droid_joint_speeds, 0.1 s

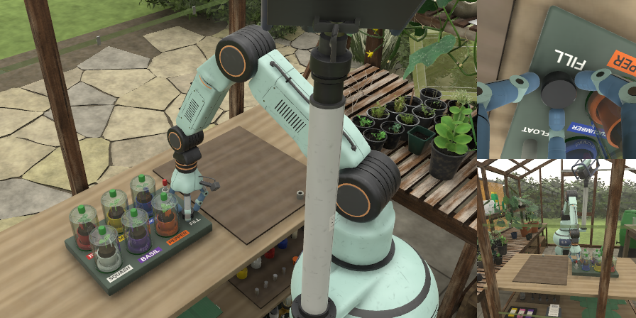R joints -11 47 103 8 29 -79, 475 110 54, -5 7 -100, 13 99 6, 41, tips 0 -28 145, 26 15 146, -24 14 146. Torso joints 320. Base. Camera -423 753 1076, 58 -55 -60, -68 -73 1

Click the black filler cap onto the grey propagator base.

[0.00, 0.00, 0.00, 0.00, 0.00, 0.00, 0.69, 0.000, 0.000, 0.000, 0.000, 0.000, 0.000, 0.000, 0.000, 0.000, 0.000, 0.000, 0.000, 0.00]
